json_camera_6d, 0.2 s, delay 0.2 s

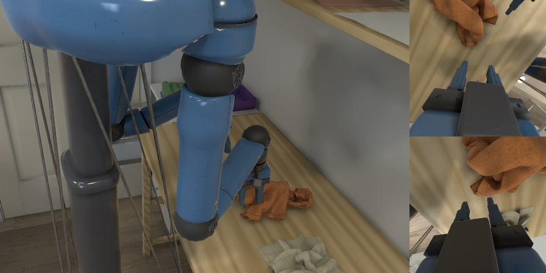R 139 193 1229, -2 84 53, 98 -10 19, 43. L 54 54 1326, 22 92 33, -76 37 -54, 46. Base. Camera 1665, 7 -85 -52
{"right": {"position": [0.139, 0.193, 1.229], "rotation": [-0.210, -0.527, 0.824, 0.978, -0.095, 0.188], "gripper": 0.043}, "left": {"position": [0.054, 0.054, 1.326], "rotation": [0.614, 0.129, -0.779, -0.758, 0.370, -0.536], "gripper": 0.046}, "base": [0.000, 0.000, 0.000]}

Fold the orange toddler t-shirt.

{"right": {"position": [0.138, 0.205, 1.240], "rotation": [-0.210, -0.524, 0.825, 0.977, -0.081, 0.197], "gripper": 0.043}, "left": {"position": [0.054, 0.054, 1.326], "rotation": [0.614, 0.129, -0.778, -0.758, 0.371, -0.537], "gripper": 0.046}, "base": [0.000, 0.000, 0.000]}
